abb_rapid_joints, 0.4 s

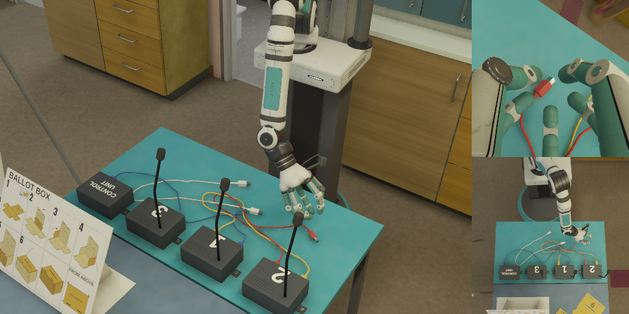R joints -20 49 111 -78 -37 133, 544 327 865, 17 68 -71, 89 -41 -17, 39, tips 0 -28 147, 26 -9 147, 17 23 147, -16 22 147, -26 -9 147. Torso joints 741. Base. Camera 1689 801 2053, -65 -42 -63, -54 84 -1
MoveAbsJ [-19.5,48.6,111.4,-77.9,-36.6,132.7], vmax, fine, tool0;
g_MoveTo 39.5;
Set_thumb [0.0,-27.6,146.5];
Set_index [26.1,-8.6,146.6];
Set_middle [16.6,22.6,146.5];
Set_ring [-16.0,22.5,146.6];
Set_little [-26.2,-8.5,146.7];
Set_torso [740.8];
Set_base [0.0,0.0,0.0];

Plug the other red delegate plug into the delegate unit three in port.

MoveAbsJ [-28.4,47.3,116.0,-40.4,-26.6,105.5], vmax, fine, tool0;
g_MoveTo 23.5;
Set_thumb [0.0,-20.7,144.6];
Set_index [17.3,-5.8,143.6];
Set_middle [10.9,15.4,143.5];
Set_ring [-10.3,14.2,143.6];
Set_little [-16.4,-5.4,143.7];
Set_base [0.2,0.0,0.0];
